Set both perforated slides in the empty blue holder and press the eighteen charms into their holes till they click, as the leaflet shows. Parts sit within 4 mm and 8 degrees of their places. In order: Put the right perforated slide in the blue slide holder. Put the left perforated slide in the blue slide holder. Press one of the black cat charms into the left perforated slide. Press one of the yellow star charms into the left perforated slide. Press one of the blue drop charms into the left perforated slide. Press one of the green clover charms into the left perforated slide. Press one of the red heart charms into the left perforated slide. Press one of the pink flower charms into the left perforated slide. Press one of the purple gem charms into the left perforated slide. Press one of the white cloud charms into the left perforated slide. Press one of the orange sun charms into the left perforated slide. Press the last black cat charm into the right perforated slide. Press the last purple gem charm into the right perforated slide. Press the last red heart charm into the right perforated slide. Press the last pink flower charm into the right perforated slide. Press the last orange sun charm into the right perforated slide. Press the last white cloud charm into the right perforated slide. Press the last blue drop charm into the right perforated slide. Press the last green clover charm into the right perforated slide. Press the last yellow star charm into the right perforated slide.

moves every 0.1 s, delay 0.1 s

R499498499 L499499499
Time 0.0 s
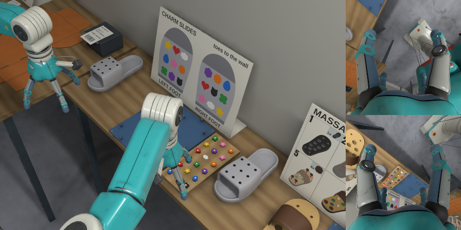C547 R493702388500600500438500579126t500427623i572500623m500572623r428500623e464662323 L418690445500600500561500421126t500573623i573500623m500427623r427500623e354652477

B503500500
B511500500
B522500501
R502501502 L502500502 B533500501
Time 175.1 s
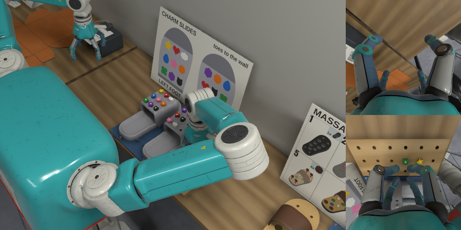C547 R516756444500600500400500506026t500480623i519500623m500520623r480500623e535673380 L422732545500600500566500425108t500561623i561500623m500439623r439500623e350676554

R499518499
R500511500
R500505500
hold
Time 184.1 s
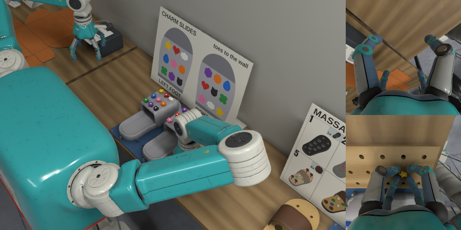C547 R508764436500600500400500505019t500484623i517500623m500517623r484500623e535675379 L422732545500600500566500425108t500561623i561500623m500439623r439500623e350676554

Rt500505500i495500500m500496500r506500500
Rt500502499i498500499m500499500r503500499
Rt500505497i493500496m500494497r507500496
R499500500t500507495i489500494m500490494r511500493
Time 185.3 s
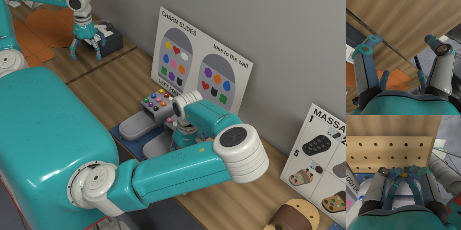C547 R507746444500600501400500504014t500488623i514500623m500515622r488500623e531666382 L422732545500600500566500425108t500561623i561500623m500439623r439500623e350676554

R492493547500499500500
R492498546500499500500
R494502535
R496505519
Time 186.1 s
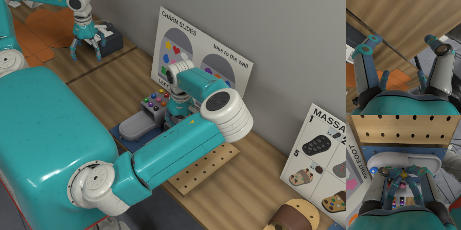C547 R503746467500600500400500503014t500488623i514500623m500515622r488500623e528668403 L422732545500600500566500425108t500561623i561500623m500439623r439500623e350676554

hold
hold
R501500500
R502501500t500505498i490501495m501490496r509501495
R501502500
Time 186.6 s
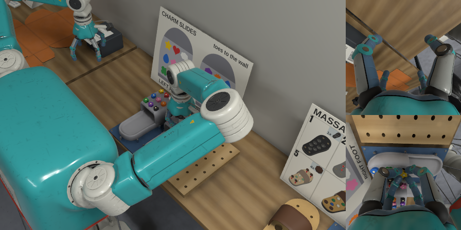C547 R504746467500600500400500503014t500488623i514500623m500515622r488500623e528668403 L422732545500600500566500425108t500561623i561500623m500439623r439500623e350676554

R500502500
R499504499
R499505499i490501495m501491495r509501496
R500504499i490501495m501491495r509501496
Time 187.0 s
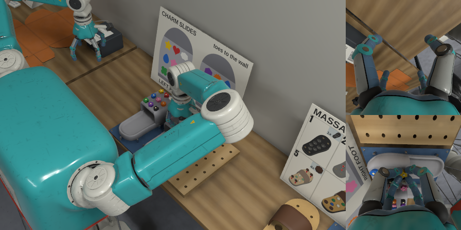C547 R504748467500600500400500503014t500488623i514500623m500515623r488500623e528669404 L421732545500600500566500425108t500561623i561500623m500439623r439500623e350676554

R500501500i490501495m501491495r509501496
Ri490501495m501491496r509501496
Ri490501495m501491496r509501496
Rt500507496i487501493m501488494r512501494
R500504500t500513492i479501487m501480488r520501487
R500508500t500518489i473501482m501474483r526501482
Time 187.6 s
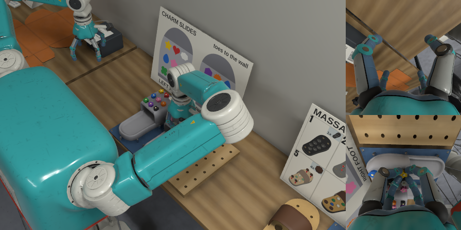C547 R504749467500600500400500503012t500489622i514500622m500515622r488500622e528670404 L421732545500600500566500425108t500561623i561500623m500439623r439500623e350676554

R500512499i473501482m501474483r525501483
R499515499500499500500t500516490i473501482m501474484r524501484
R499515499t500517489i474500483m500475484r525500483
R500512498
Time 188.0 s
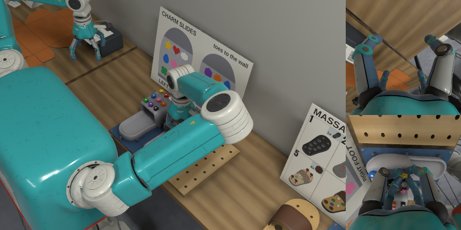C547 R504750467501600501400501502011t500490621i513500622m500515621r489500621e528670404 L421732544500600500566500425108t500561623i561500623m500439623r439500623e350676554

R500505498
R500498499
R500498499
hold
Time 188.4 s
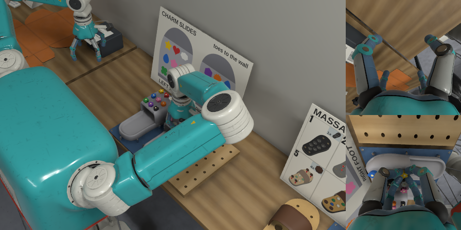C547 R504749467500600500400500502011t500490622i513500622m500515621r489500622e528670404 L422732545500600500566500425108t500561623i561500623m500439623r439500623e350677554

R499499499
hold
Rt500513492i480500488m500480489r520500488
Rt500505498i493500497m500493497r507500497
Rt500499500i501500500m500501500r499500500
Rt500498500i502500500m500502500r498500500
R500500499t500497500i503500500m500503500r497500500
Rt500496500i503500500m500504500r496500500
Rt500491500i507500500m500508500r491500500
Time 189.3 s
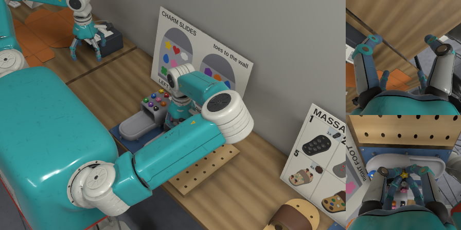C547 R504749467500600500400500502017t500487622i517500622m500518622r486500622e528670404 L422732545500600500566500425108t500561623i561500623m500439623r439500623e350676554

Rt500489501i505500501m500506501r489500501
Rt500489501m500503501
Rt500496500r493500501
R499498499t500501500r495500501
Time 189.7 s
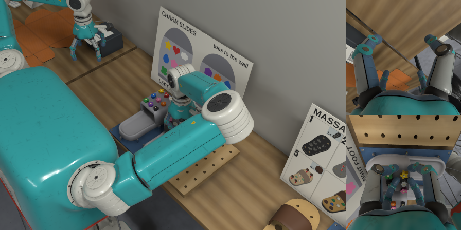C547 R504749467500600500400500502034t500475623i522500623m500523623r477500622e528670404 L422732545500600500566500425108t500561623i561500623m500439623r439500623e350676554

R499494500m500501501
R500487500r497500501
R501476498m500499500r501500500
R502468493r503500500
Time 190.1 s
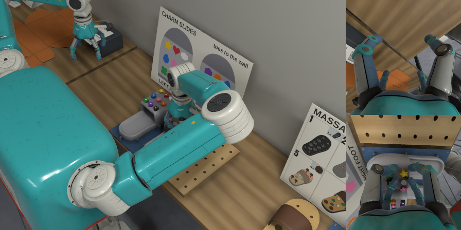C547 R504746467500600500400500502033t500477623i522500623m500524623r474500623e528667402 L422732545500600500566500425108t500561623i561500623m500439623r439500623e350676554

R506469481
R511473469
R515479461e503490456
R516483459r501500500e501492454
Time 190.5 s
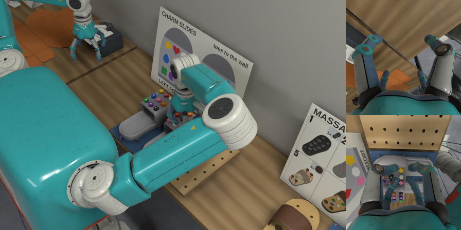C547 R508734457500600501400500502032t500477623i522500623m500523623r477500623e529662387 L422732545500600500566500425108t500561623i561500623m500439623r439500623e350676554

R516484458
R516484458
R515486462
R512488468
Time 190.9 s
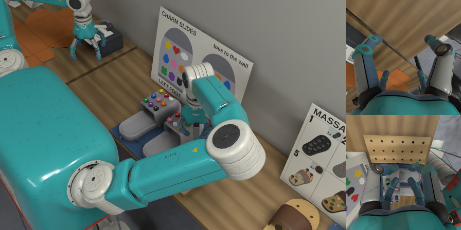C547 R516727439500600501400500502032t500477623i522500623m500523623r477500623e529662367 L422732545500600500566500425108t500561623i561500623m500439623r439500623e350676554

R509491477
R505494486
R502497493
hold
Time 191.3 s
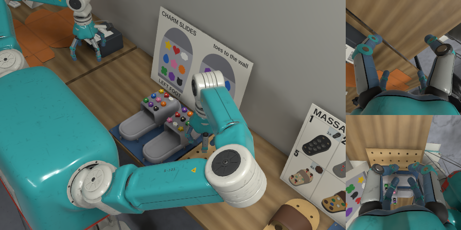C547 R519724431500600500400500502032t500477623i522500623m500523623r477500623e528663359 L422732545500600500566500425108t500561623i561500623m500439623r439500623e350676554

hold
hold
hold
hold
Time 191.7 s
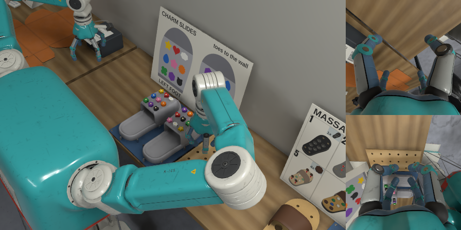C547 R520724431500600500400500502032t500477623i522500623m500523623r477500623e528663359 L422732545500600500566500425108t500561623i561500623m500439623r439500623e350676554

hold
hold
hold
hold
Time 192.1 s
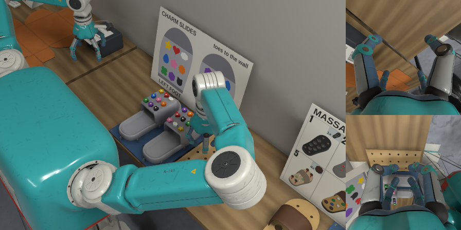C547 R520724431500600500400500502032t500477623i522500623m500523623r477500623e528663359 L422732545500600500566500425108t500561623i561500623m500439623r439500623e350676554

done
